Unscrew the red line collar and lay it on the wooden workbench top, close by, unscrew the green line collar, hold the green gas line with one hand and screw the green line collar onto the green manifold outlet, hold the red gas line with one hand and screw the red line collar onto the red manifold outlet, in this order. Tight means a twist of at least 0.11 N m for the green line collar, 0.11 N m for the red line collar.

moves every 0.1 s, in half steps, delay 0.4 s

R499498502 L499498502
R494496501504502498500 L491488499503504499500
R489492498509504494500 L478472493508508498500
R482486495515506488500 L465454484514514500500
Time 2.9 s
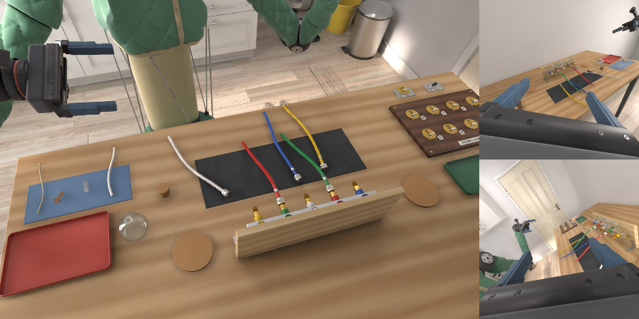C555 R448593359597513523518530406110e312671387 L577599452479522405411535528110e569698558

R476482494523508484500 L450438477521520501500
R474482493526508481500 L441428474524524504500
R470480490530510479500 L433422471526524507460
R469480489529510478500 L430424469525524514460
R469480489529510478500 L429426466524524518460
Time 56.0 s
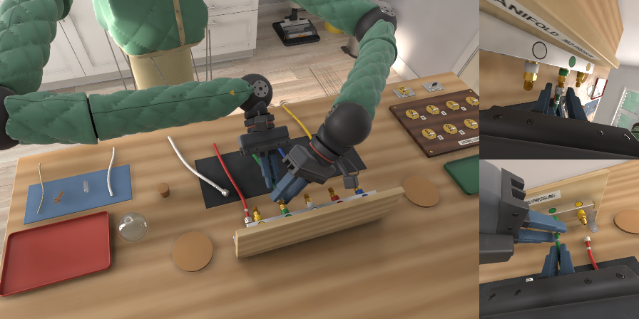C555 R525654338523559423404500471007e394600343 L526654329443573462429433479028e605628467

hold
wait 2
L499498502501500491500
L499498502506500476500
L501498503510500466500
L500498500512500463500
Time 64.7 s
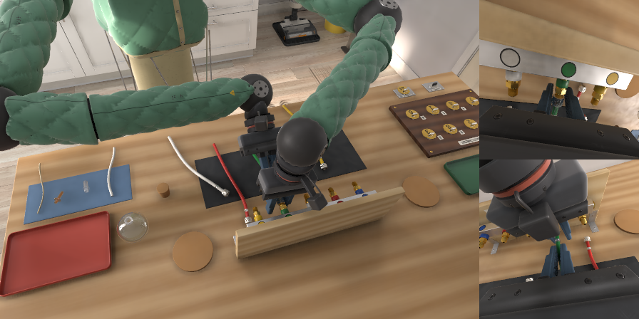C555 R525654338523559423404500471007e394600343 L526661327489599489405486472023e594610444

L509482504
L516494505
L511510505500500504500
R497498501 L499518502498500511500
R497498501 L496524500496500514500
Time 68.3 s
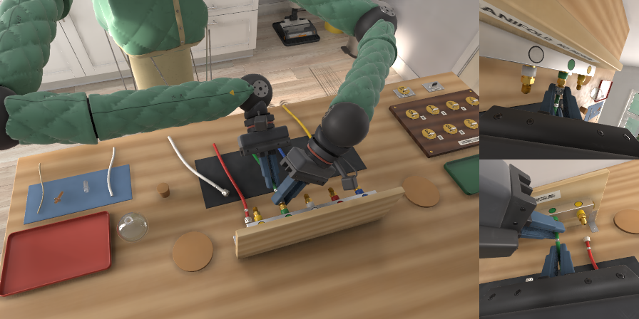C555 R525654338523559423404500471007e394600343 L526654328449578463424439477016e604625464

L499500502504500486500
L499500502504500486500
L499500502505500484500
L499500502505500484500
L499500502504500486500
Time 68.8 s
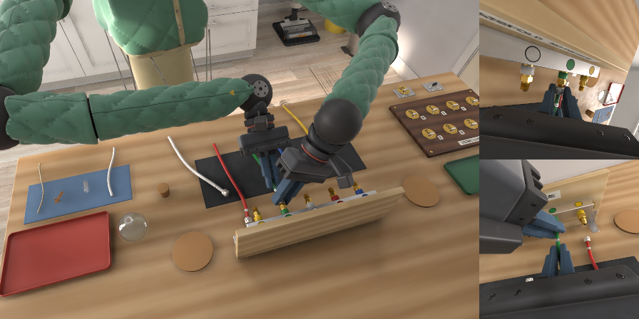C555 R525654338523559423404500471007e394600343 L527654328458584466417449475016e603621460

L499500502504500486500
L499498502504500486500
L499498502504500486500
L501498503504500486500
L501498503503500485500
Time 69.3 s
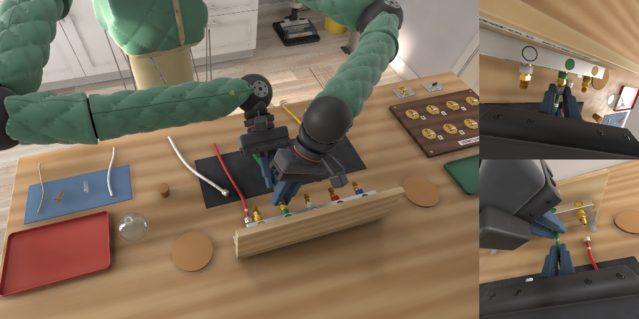C555 R525654338523559423404500471007e394600343 L527654328469590469412461474016e601616456

L501498503504500486500
L499498502504500486500
L499498502504500486500
L501498503504500486500
L501498503504500486500
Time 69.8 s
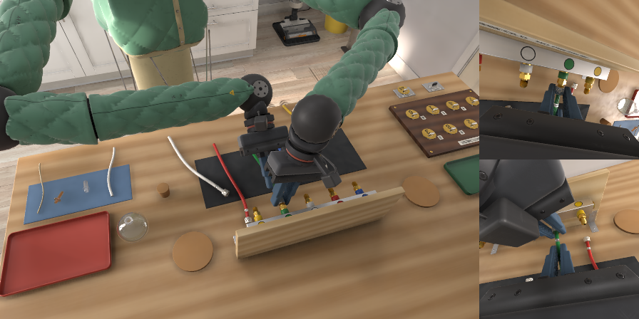C555 R525654338523559423404500471007e394600343 L527654328480594472408472473016e600613453

L501498503504500486500
L501498503504502486500
L501498503504502486500
L501498503504500486500
L501498503504500486500
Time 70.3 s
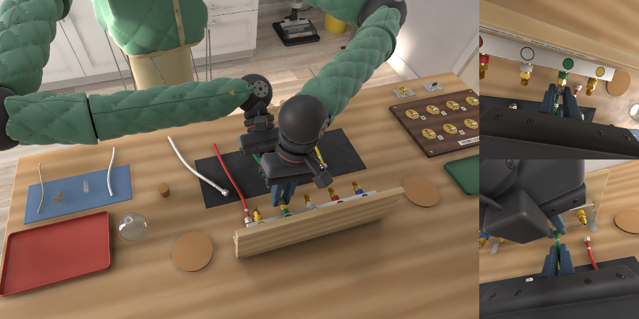C555 R525654338523559423404500471007e394600343 L527654328491597476405485472016e598609449

L501500503504500486500
L501500503505500484500
L501500503505500484500e480484473
L501498503504500486500
L501498503504500486500
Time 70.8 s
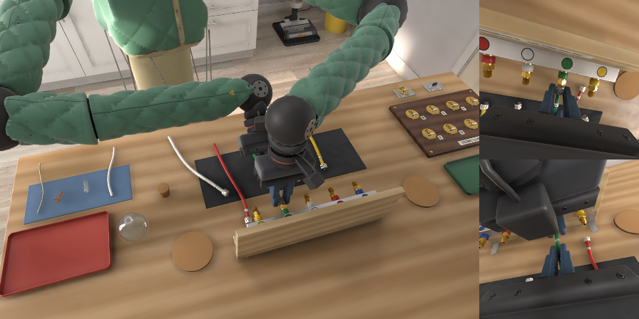C555 R525654338523559423404500471007e394600343 L528654328504598479404498472016e595605445

L501498503504500486500
hold
hold
R499496502500500500519 L501498503500500500512
hold
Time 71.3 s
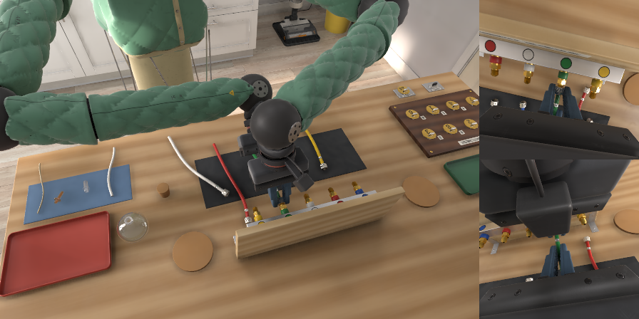C555 R525654338523559423404500471007e394600343 L528654328517597483405511472016e592600440

hold
hold
R498494503 L497492501
R495478511 L493476500
R487462516 L493460500
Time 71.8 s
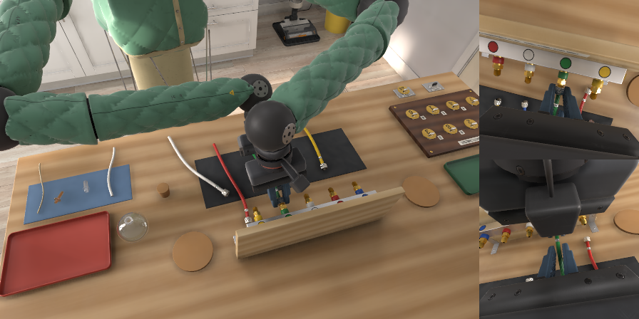C555 R525654338523559423404500471026e394600343 L528654328519597484405514472027e592600440

R466456512498498499500 L502452504498500506500
R443464504496494500500 L515456507496500514500
R426492490494492498500 L533474512492500523500
R427528481494490498500 L544494517489500531500
R453556481497492498500 L553504518490500534500
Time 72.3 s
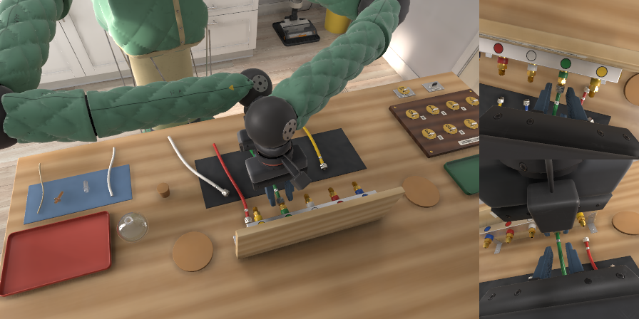C555 R523649340523559423404500471026e391597343 L528649328518597484405513472028e592597441

R481566485498494499500e477536502 L556504517492500535500
R498556492498496499500 L556502517491500537500
R500536496 L555500519489500536500
R500516500 L551500521490500534500
L547498519490500534500
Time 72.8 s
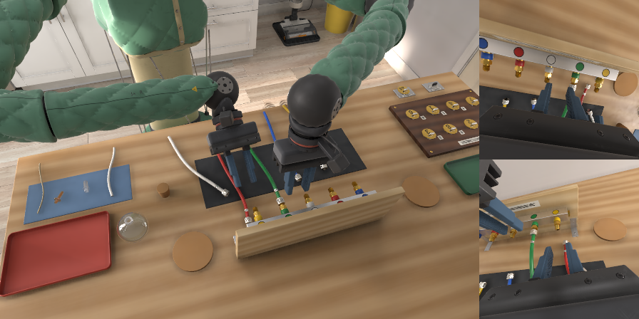C555 R508654336530555422407500464026e374601342 L539646332494597476405487472028e604605457

R497498501 L542498515490500530500
L537498512492500523500
L525498509494500517500
L516498505497500512500
L507498504498500506500
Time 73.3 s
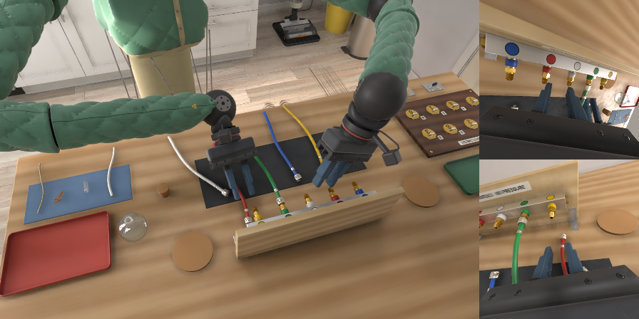C555 R509661335531555422407500463026e374603342 L553646336464587468414455475028e612615475

L501496503
hold
L497496501
R497498501
R499508497
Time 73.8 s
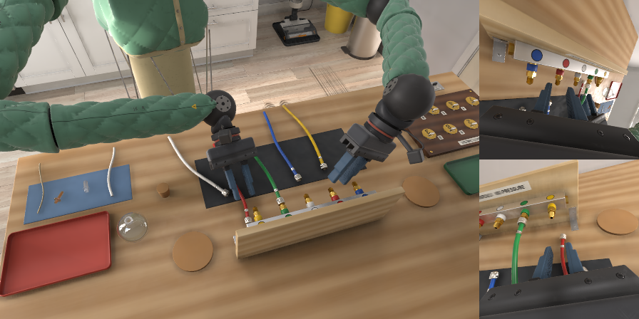C555 R509661335531555422407500463026e374603342 L559647338453581465420444477028e613618480

R500520493500498500500
R501522491
R500518493
R500516496
R500512496
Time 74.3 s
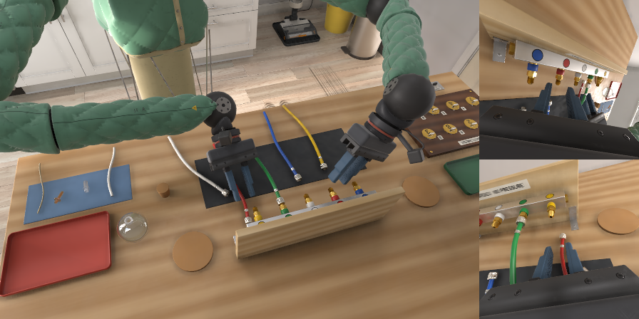C555 R509664334531555422407500463026e374605343 L559647338453581465420444477028e613618480

R499506497
hold
hold
R499496502500500500474
hold
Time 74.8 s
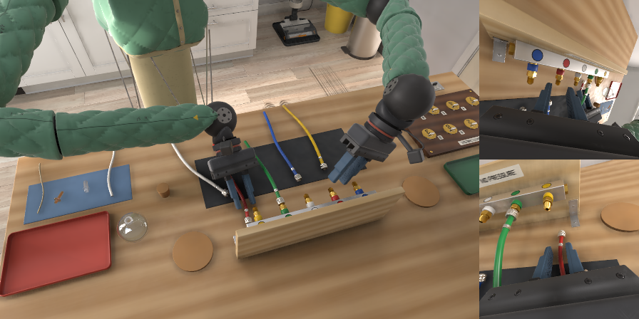C555 R509668332532555423407500462026e374607343 L559647338453581465420444477028e613618480

hold
hold
hold
hold
hold
hold
